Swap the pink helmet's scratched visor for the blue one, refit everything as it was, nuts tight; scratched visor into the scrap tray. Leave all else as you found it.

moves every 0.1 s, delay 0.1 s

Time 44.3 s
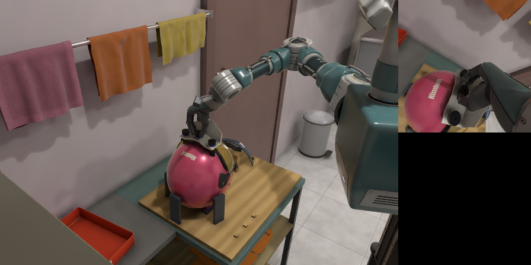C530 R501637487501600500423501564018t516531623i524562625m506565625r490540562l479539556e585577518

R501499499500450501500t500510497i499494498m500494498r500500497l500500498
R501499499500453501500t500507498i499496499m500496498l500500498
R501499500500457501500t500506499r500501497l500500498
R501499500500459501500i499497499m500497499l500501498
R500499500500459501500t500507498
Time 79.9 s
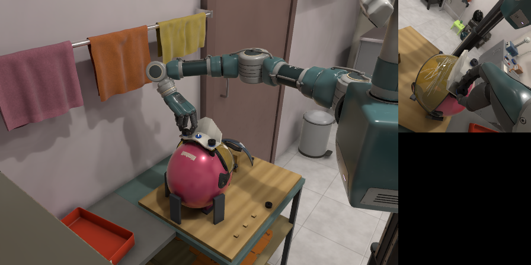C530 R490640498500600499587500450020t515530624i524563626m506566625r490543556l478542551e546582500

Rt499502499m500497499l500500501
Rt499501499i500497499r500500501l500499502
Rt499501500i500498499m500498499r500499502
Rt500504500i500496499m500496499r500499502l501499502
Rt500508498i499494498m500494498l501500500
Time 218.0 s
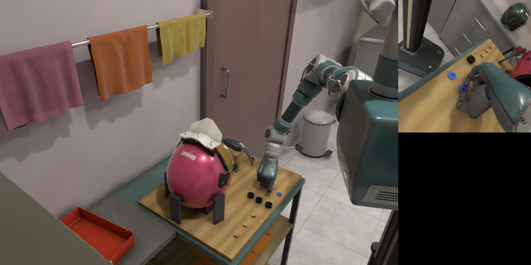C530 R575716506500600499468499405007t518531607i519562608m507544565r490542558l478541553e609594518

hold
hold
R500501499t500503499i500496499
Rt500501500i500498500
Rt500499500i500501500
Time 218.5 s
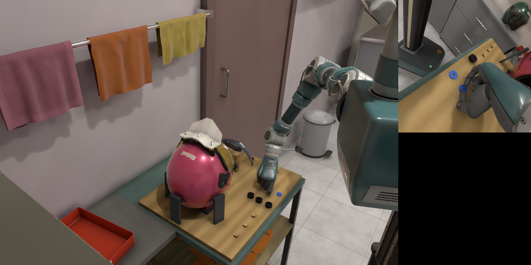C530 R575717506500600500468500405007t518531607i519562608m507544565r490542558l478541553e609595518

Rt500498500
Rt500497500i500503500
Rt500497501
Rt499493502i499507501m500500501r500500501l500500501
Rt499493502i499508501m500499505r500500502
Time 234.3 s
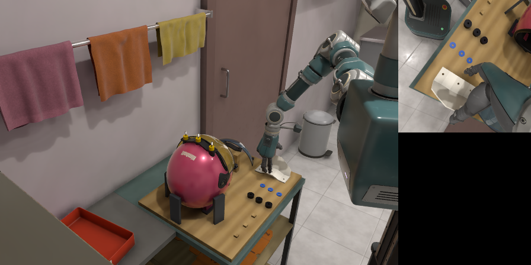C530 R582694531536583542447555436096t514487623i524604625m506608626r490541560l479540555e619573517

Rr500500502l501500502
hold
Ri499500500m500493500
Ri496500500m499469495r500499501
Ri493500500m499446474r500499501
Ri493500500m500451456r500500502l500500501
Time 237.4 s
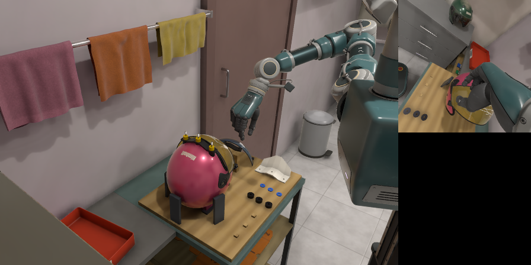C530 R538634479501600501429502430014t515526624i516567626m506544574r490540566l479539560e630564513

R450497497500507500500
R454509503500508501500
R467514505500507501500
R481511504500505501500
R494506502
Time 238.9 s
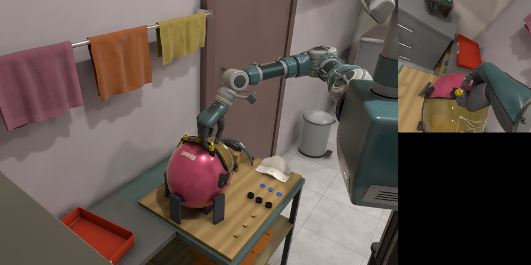C530 R512644479501600500419501441014t515526624i516567626m506544574r490540566l479539560e607585519

hold
R501500498
hold
Rt500503500i500496500
Rt500505500i500494500
Rt500505500
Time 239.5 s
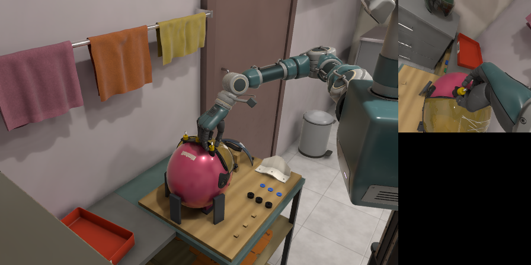C530 R512646479500600500419500441013t515527624i516566626m506544574r490540566l479539560e607585519

Ri500496499
Rt501507498i501492498m500500498r500500498l500500498
Rt500501500i500498500m499500500r500499500l501500500
Rt500505499i500495499m500500499r500500499l500500499
Rt500508498i501492497m500500497r500500497l501500497
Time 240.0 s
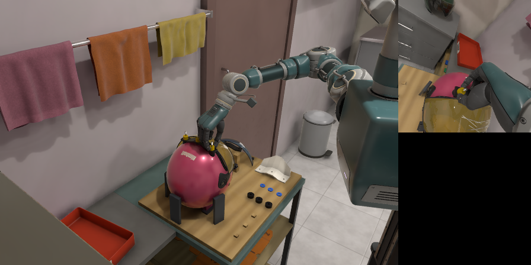C530 R512646479500600500419500441005t515532624i516560626m506544573r490540565l479539559e607585519

Rt500506498i501494498l501500497
R501498498t501504499i501496499m500500497r500500497
R501493499m500500497r500501498l500501498
R501487499t501505499
R501482499t500504499i500496499
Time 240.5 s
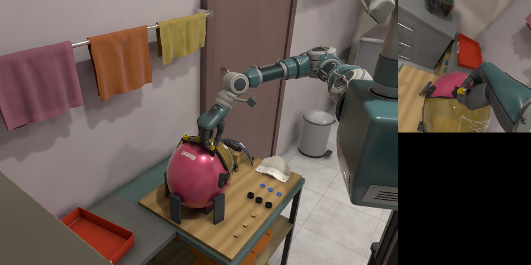C530 R512645479500600500419500441005t515532624i516560625m506544569r490540562l479539556e607585519

R501480498t500503499
R501481498i500497499m500500501r500500501l500500501
R501484498t500502500m500500502
R501490499i500498500r500500502l500499502
Rt500504499i500497499
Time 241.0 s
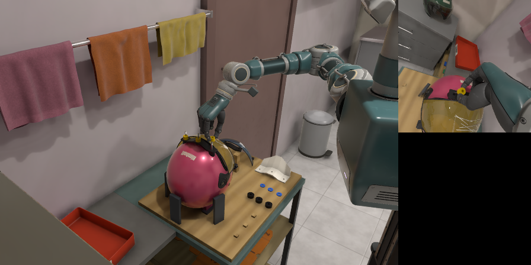C530 R513636479500600500419500441006t515531624i516560625m506544569r490541562l479540555e608583519

Rt500503499m500500501
Ri500497499
R501499498t500502500i500498500
R501493498m500500501
R503487497500499501500i500497499
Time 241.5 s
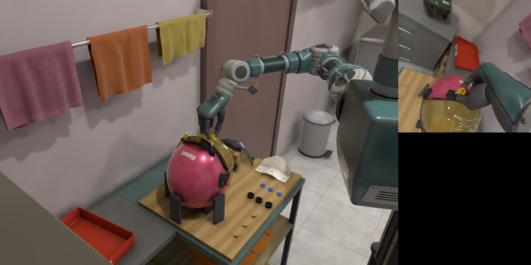C530 R512635479500600500419500441006t515531624i515560626m506544571r490541563l478539557e608583519

R513486493500492501500
R525490489500486500500i500498499
R537497491500483500500r500500501
R545506495500482500500l501500501
R549514501500485500500m500500501e536470490
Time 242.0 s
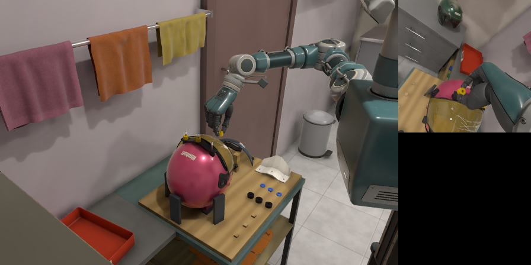C530 R521630477500600500430500429006t515531625i516560625m506544572r490541563l478539557e614577519

R549521506500487500500l500500501
R545528510500489500500
R540535512500490499500
R534541512500492499500t500502499i500499500r500500501
R528545513501493500500
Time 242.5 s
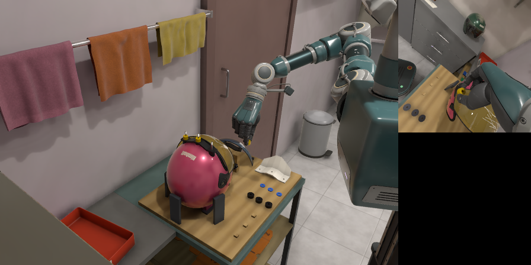C530 R545642480500600500448500415006t515531625i516560625m506544572r490541564l478539558e629564513

R522548513501494500500
R519549513501495500500
R517550513500495500500
R517550513500495500500
R517551513501495500500
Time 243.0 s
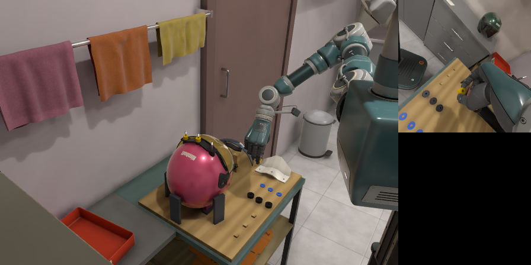C530 R557667487500600500457500410006t515532624i515561626m506544572r490541565l478539558e627568515

R517550513501495500500
R516550512501495500500
R516550512501496500500
R515550511501496500500
R512548509500497500500
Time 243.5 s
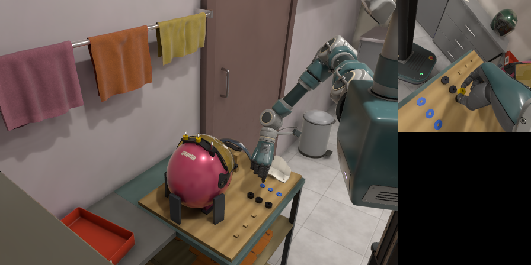C530 R565693494500600500465500406006t515532624i515561626m506544572r490541565l478539558e618579518

R507540505500498500500
R503530501
R500518499
R500511498
hold
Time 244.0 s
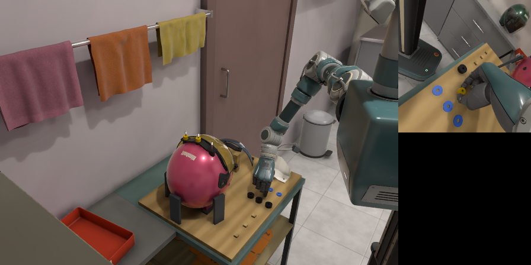C530 R569712497500600499468500405006t515532624i515561626m506544572r490541565l478539558e609591519

Rt501502500
Rt501503500i500497500r500500499
Ri500497499m500500499l501500499
Ri500498499l500500499
Rt500501500i500499500l500501500
Rt500499500i500501500m500500501r500500501l500500501
Rt500498500
Rt500497500i500503500
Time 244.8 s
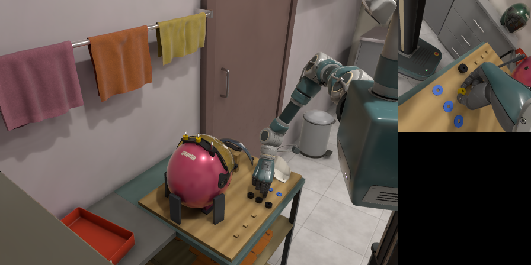C530 R569712497500600500468500405006t515531624i516560625m507544572r490541564l479539558e609592519

Rt500496500i500503500
Rt500493500i499508500
Rt500492500i499509500m500500501r500500501
Rt500491501i499509501l500500501
Rt500491501i499508501
Rt500491502i499508502
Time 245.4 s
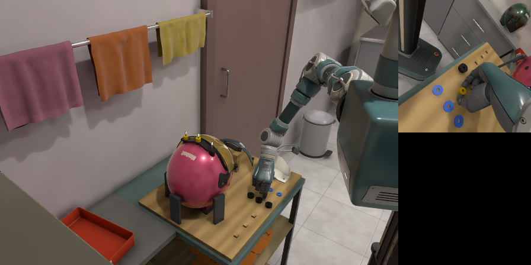C530 R569712497500600500468500405012t515528623i516565624m507544574r490541566l478539559e609592518

Rt500498501i500502501
R501500500t500505500i500496500m500499498r500500498l501500499
R501495499t501508499i501494499m500500497r500500497l501500497
R500486499m500500497
R498469497t499496501i499504501m500500502r499500502l500500502
R496456495500498500500t499493501i498506501r499500502l500500502
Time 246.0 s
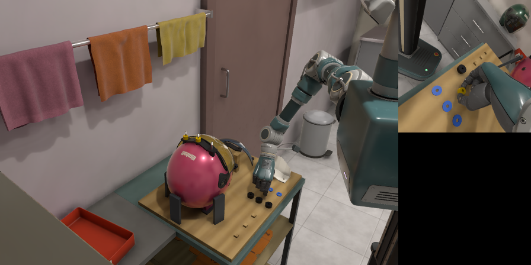C530 R569709497500600500468500405006t516532623i516562624m507544571r491541563l479539557e610590519

R492449491500496500500i499506501r500500502l500500502
R487448487500495500500i500502500r500500501
R484448485500495500500t501500500
R484448485500494500500
R484448485500494500500
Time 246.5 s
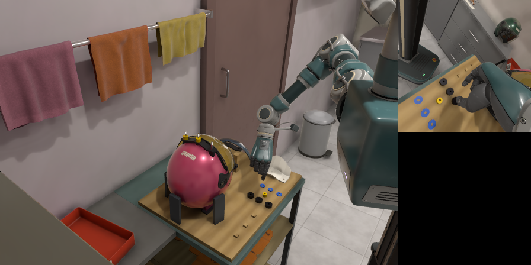C530 R563683492500600500474500403015t515526624i515568625m507544574r490540566l479539559e619576518

R484448485500494500500
R484448485500494500500
R484449485500494500500e508498498
R482450485499494500500
R480450485499493500500
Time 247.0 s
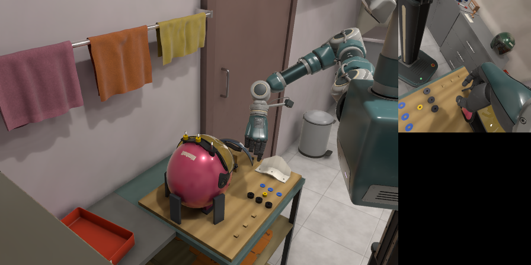C530 R554656485500600501485501401014t516526624i515567625m507544574r490540566l479539559e625571516

R476453484500492499500
R470456485500490500500
R462462487500488500500
R457468488500487500500
R451476491500486500500e438534504
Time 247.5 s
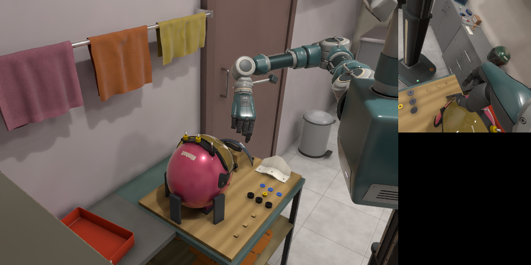C530 R538634479500600500502500400014t516526624i515567625m507544574r490540566l479539559e615577518

R449484496500484500500e432533498
R448493505500483500500e433526493
R450499514501483500500
R455505521501484500500
R461507522501485500500
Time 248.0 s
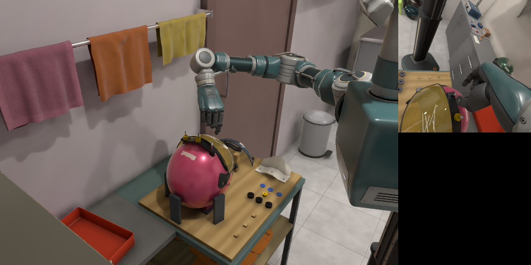C530 R512629482500600500530500405014t516526624i515567625m507544574r490540566l479539559e582591517

R471507518501489500500
R482504511501493501500
R493502505501496501500
hold
R501500500
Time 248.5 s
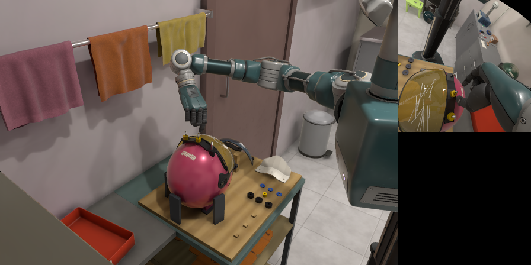C530 R501632489500600500544500410014t516526624i515567625m507544574r490540566l479539559e565594511

hold
R501501499
R501505498
R502511498
R501517498
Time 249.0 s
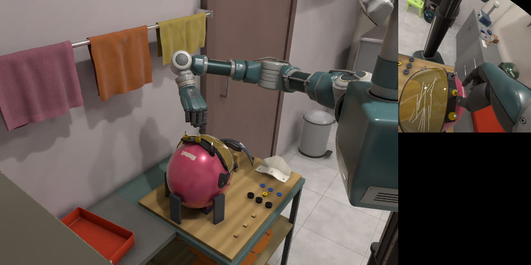C530 R501633489500600500544500410014t516526624i515568625m507544574r490540566l479539559e565594511

R501521499
R501520499
R501515499
R501507498
R501502498
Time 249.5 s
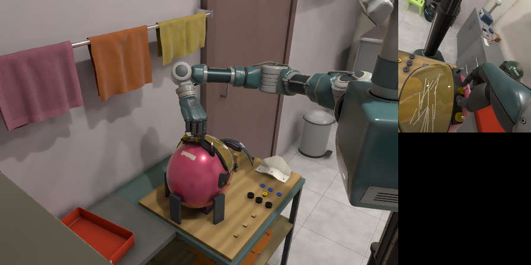C530 R501643489500600500544500410014t516526624i515568625m507544574r490540566l479539559e566597511

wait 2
Rt500502500i500497500
Rt499505500i500495500
Ri500495500
Rt500504500i500496500
Rt500503499i500496499
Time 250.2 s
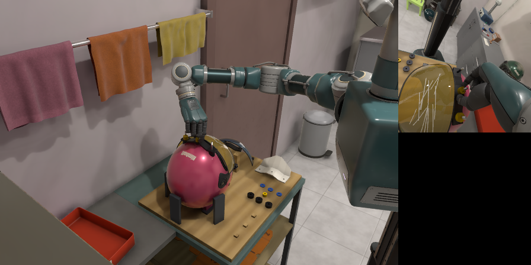C530 R501643489500600500544500410009t515530624i515563626m507544574r490540566l479539559e566598511

Rt501506498i501492497m500500497r500500497l500500498
Rt501506498l501500497
Rt500506499i501492498m500500497r500500497
Rm500500497r500500497l501501497
Rm500500497
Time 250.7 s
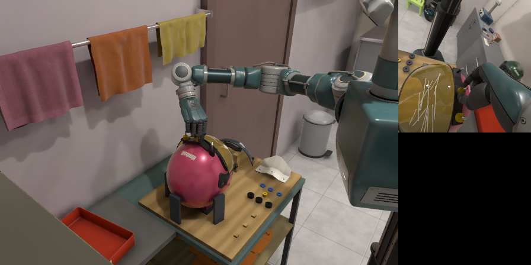C530 R501643489500600500544500410004t515534623i515561625m507544571r490540563l479539557e566598511

Rm500500497r500500497l500500498
R501498499m500500497r500501497l500500498
R501493499
R501487499m500500497r500501497l500501498
R501482499
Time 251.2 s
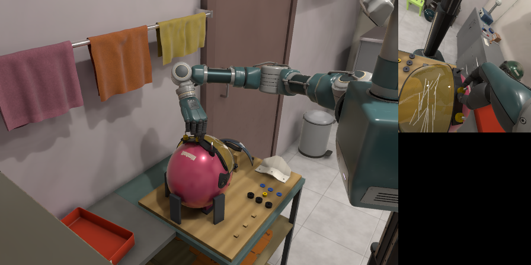C530 R501642489500600500544500410004t515534624i515561625m507544566r490541559l479540553e566598511

R501480499
R501481499t501504499i501493498m500501499r500501499l500501499e497492500
R501484499e497492500
R501490498i501494498e499495500
R502496498r499501500l500500501
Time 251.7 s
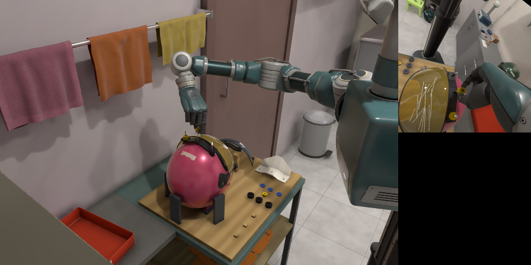C530 R501633489500600500544500410005t515533624i515561625m507545564r490542556l478541551e566594511

hold
Rt500506498i501494498
R501498498t500507498i501492498l501500499
R503494497500501500500m499500499
R508490494500503500500r500500499
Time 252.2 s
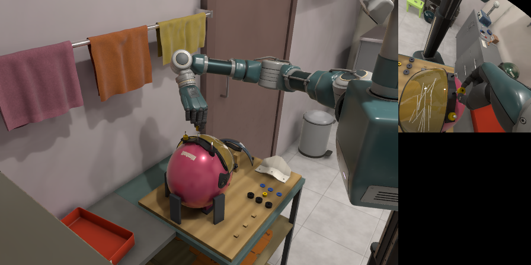C530 R501632489500600500544500410005t515533624i516561625m507545564r489543557l478541552e566594511

R521491485500508500500m500500499
R534495477500512500500
R544499473499515500500
R548502474499517500500t501506498i501494498m500500501
R551507482499518500500l500500501
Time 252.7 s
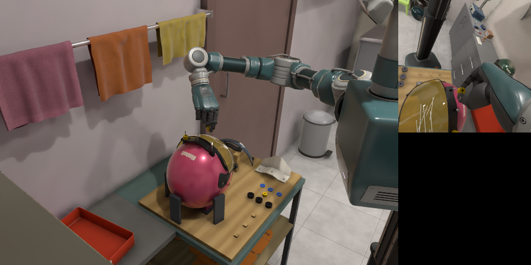C530 R513629481500600500530500405005t515533624i516560625m507545563r490543556l478541551e580592516

R552513492499517500500r500500501
R551519501499516500500t501507498i501493498
R549524506500514500500
R545530508500512500500r500501499l500500499
R540535508499511500500m500500499
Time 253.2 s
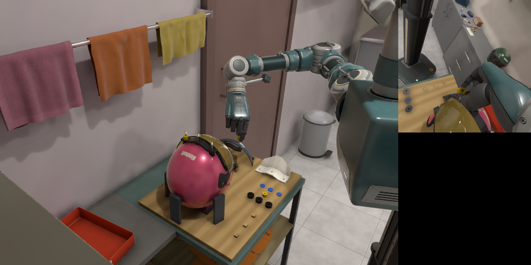C530 R538636478500600501502501400005t515533624i516560625m507545563r490543557l478541552e612580519

R535540508499510500500e528479491
R531544509500509500500e519487493
R527547508500507500500
R524549508500506500500
R522549507500506500500
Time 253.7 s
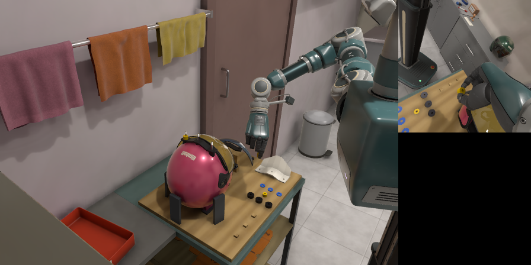C530 R556657483500600500485500401005t515533624i516560625m507545563r490543556l478541551e626570515

R522549507501506500500
R523549507501505500500
R523548508500505500500
R522548508500506500500
R522549507500506500500
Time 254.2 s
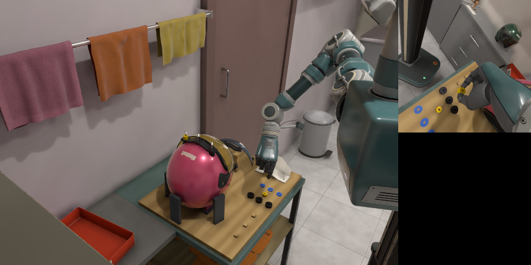C530 R568683487500600500475500403005t515533624i516560625m507545563r490543556l478541551e622573517

R519549506501505500500
R515547505501504500500
R509539502
R504529500
R500518499
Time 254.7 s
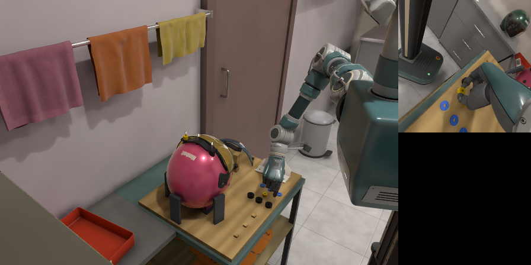C530 R577707491500600500468500405005t515533624i516560625m507545563r490543556l478541551e614585519

R500511498
hold
R500502499
hold
hold
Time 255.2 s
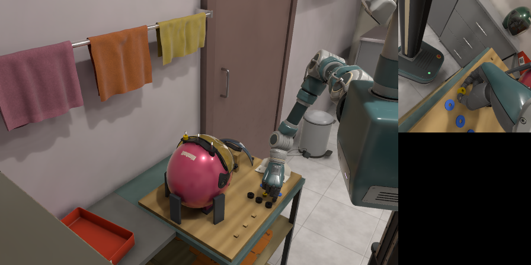C530 R577712490500600500468500405005t515533624i516560625m507545563r490543556l478541551e611589519

Rt500504499i500497499
Rt500499500i500499500
Ri500501500
Rt500498500i500502500
Rt500498500i500503500
Rt500496500i500504500
Rt500495501i499505501
Ri499505501
Rt500494501i499506501
Rt500493501i499506501
R500497499i499506501
R501490499t500493502i499507502
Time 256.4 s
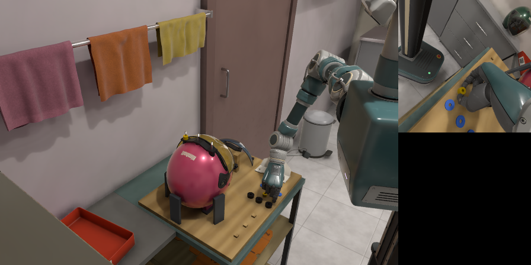C530 R577712490500600500468500405009t515530623i516563624m507545563r490543556l478541551e611589519

R499476498t500498501i500503501m500500501r500499501l500500501
R496460497t500501500i500499500m500499505r500498503l501499504
R490450495t500502500m500499506r500497505l501499503
R484447492i500499500m500500506r500498506l501498505
R479447491m499500504r500500504l500500503
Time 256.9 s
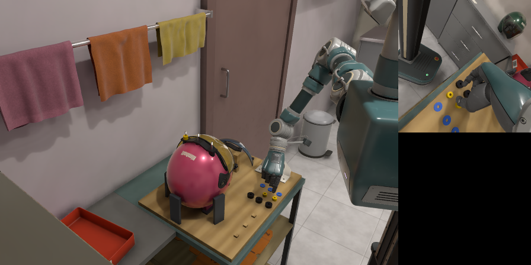C530 R574696489500600500468500405015t515526624i515567625m507544568r490541560l478540554e618579518

R477448490499499500500m499501503r500501504l500500503
R477448490m500500502r500500502
R477448490500499500500m500500502r500500502l500500502e515488494
R478448490m500500502l501500501e514490494
R478448490m500500502r500500501
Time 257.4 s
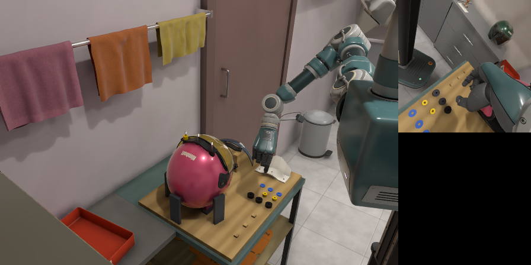C530 R562669485500600500469500405015t515526625i515567626m506544572r490541565l478540558e626568515

R477449490499499500500l501499501
R475449490m500500501
R471452489m500500501
R467455489500499500500
R461460489
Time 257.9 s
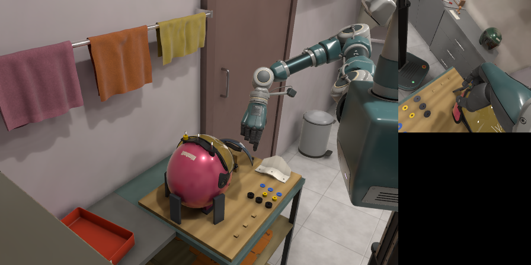C530 R549643480499600500470500405014t515526625i515567626m506544574r490541566l479539560e629567514

R456466490500498500500
R451474492
R447481496500498500500
R446490503
R448499514500498500500e448528499
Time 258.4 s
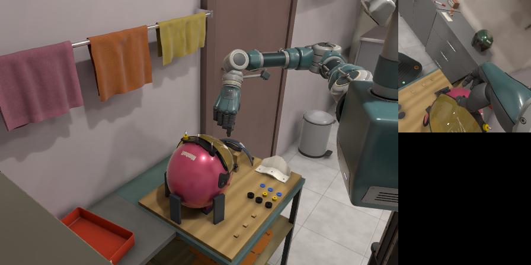C530 R524629478500600500473500404014t515526625i515567626m506544574r490541566l479539560e609582519

R452505523e454520496
R454509529
R456510530501499501500
R458510529
R465508524501499501500
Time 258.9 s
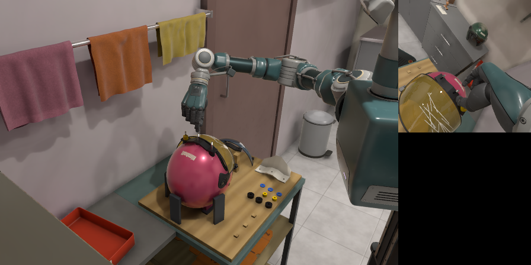C530 R499633491500600499475499403014t515526625i515567626m506544574r490541566l479539560e584594517

R475506517501499500500
R487503509
R496500503
R501500500
hold
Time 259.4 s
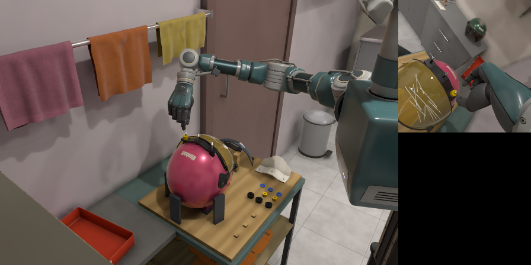C530 R490635498500600500476500403014t515526625i515567626m506544574r490541566l479539560e571596513

hold
R500505498
R500511497
R501518497
R501521497
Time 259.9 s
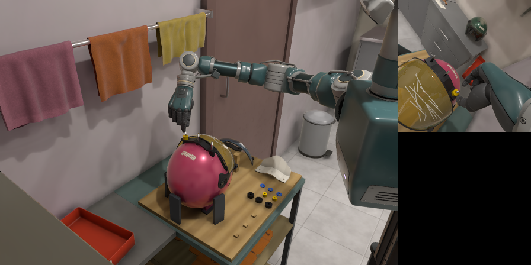C530 R490638498500600500476500403014t515526625i515567626m506544574r490541566l479539560e571597513

R501519498
R501514498
R501507499
hold
hold
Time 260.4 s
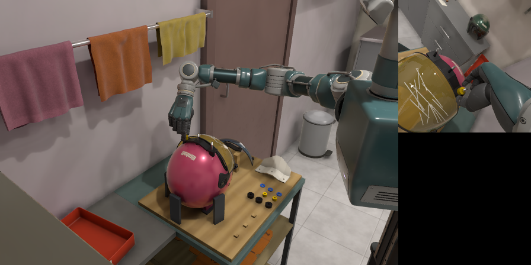C530 R490646497500600500476500403014t515526625i515567626m506544574r490541566l479539560e572600512

hold
Rt499505500i500494500
hold
Rt500505500
Rt501505499i501495499m500500499
Rt500502500i500499500m499500500
Rt500503499i500496499
